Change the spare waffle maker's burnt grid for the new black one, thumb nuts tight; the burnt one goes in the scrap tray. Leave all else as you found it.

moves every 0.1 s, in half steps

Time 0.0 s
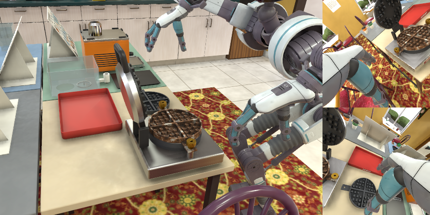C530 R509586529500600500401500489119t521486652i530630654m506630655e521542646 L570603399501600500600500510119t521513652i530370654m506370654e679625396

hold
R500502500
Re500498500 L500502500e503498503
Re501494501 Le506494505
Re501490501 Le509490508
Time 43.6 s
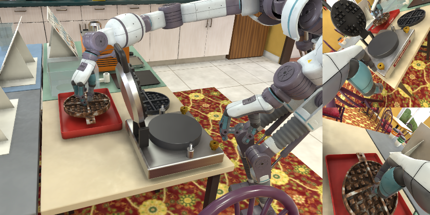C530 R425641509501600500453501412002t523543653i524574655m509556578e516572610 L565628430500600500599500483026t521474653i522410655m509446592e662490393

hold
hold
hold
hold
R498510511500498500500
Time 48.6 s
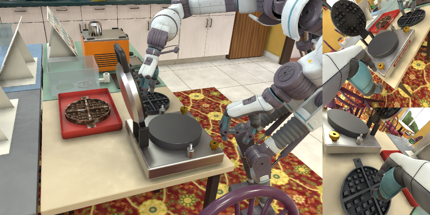C530 R490643536500600500453500412015t521533653i523583655m509554592e534570667 L566628430500600500599500483026t521474653i522410655m509446592e662490392

hold
hold
R500518503
R502536504
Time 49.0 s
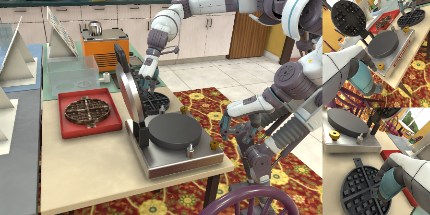C530 R490643536500600500453500412015t521533653i523583655m509554592e535571667 L566628430500600500599500483026t521474653i522409655m509446592e662490393

R502544504
R499536501
R500526500
R503518500
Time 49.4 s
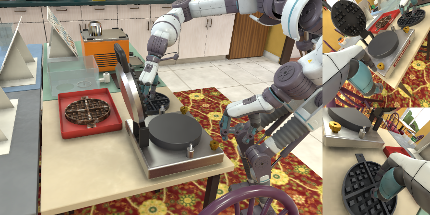C530 R490652537500600500453500412015t521533653i523583655m509554592e535575667 L566628430500600500599500483026t521474653i522410655m509446592e662490393

R500510500
hold
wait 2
Rt500504500i500497500
Rt500506500i501496500
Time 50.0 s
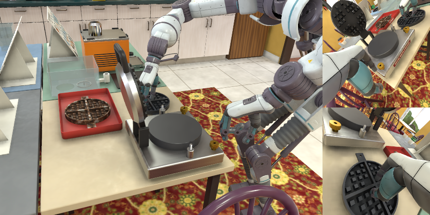C530 R490652537500600500453500412013t522535653i523582655m509554592e536576667 L566628430500600500599500483026t521474653i522410655m509446592e662490393

Ri501495500
Rt500505500i501495500
Rt499500500i500495500
Ri500495500
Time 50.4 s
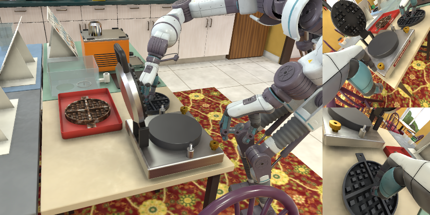C530 R490652537500600500453500412007t521538654i523577655m509554592e536576667 L566628430500600500599500483026t521474653i522410655m509446592e662490393

Rt500502499i500499499
Rt501514496i502489496m500500498
Rt502525492i503479492m500500496
Rt503531489i505472489
Rm500500496
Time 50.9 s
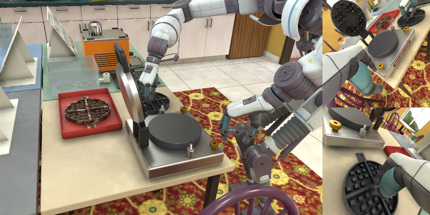C530 R490652537500600500453500412002t522542653i524574654m509554589e536576667 L566628430500600500599500483026t521474653i522410655m509446592e662490393

Rt502522492i504479492m500500496
Rt501516495i502485495m500500496
R500500500t501519494i503482494m500500496
Rt501522492i503479492m500500496
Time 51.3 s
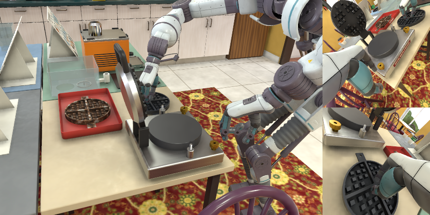C530 R490652537500600500453500412003t522542653i524575654m509554584e536576667 L566628430500600500599500483026t521474653i522410655m509446592e662490393

R500494500t502523492m500500496
R500486500t502524491i504477491m500500496e497486503
R499472499t503526490i505475490m500501497e497480506
R499458499t503528489i505473489e496476504
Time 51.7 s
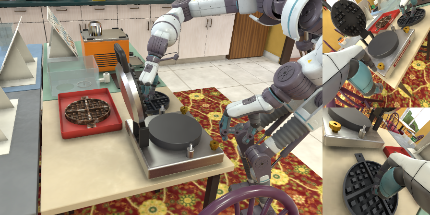C530 R490651537500600500453500412002t522542653i525575654m509555580e535574667 L565628430500600500599500483026t521474653i522410655m509446592e662490393

R501452499m500501499e497478506
R501456499e497480506
R500466500i499472488e497484503
Rt505527490i499472488e499492501
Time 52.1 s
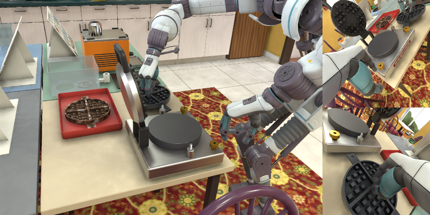C530 R490643537500600500453500412001t521543652i533573655m509556579e535570668 L566628430500600500599500483026t521474653i522410655m509446592e662490393

hold
Rt510526490i490475488
Rt518524491i494474487
R501500499
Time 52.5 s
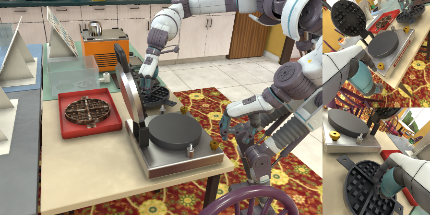C530 R490642537500600500453500412000t517553649i527565652m509556579e535570668 L566628430500600500599500483026t521474653i522410655m509446592e662490393

R503512500t508519493i502480491
R501532501
R499536501t504492504i498509504m500499514
R499524501t505495504i499506503
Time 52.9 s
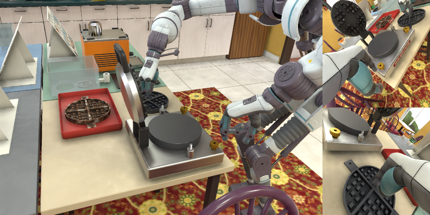C530 R491646537500600500453500412000t516554650i526564652m509555579e535573667 L566628430500600500599500483026t521474653i522410655m509446592e662490393

R500508500t505498503i499503502
Ri500498501
R500500500t501499500i500499500
R499498501500494500500t501493500i500505500
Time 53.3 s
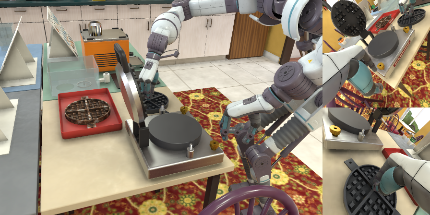C530 R490648537500600500453500412000t521550653i525568655m509555593e535573667 L566628430500600500599500483026t521474653i522410655m509446592e662490393

R497498503500484500500t501490500i499509499
R496498504500476500500t500488500i498512500
R497498506500474500500t500489500i498511500
R497498506499476499500t500492500
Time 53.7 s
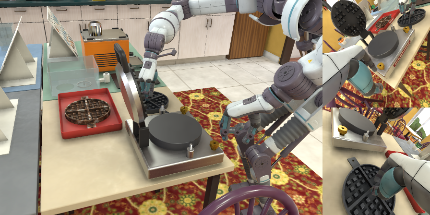C530 R490647538499600500467500406009t521537653i523580655m509555593e535571667 L566628430500600500599500483026t521474653i522410655m509446592e662490393

R499498504499476499500
R497498503500476500500i500501500
R497498503500476500500
R499508504501482499500e495498493
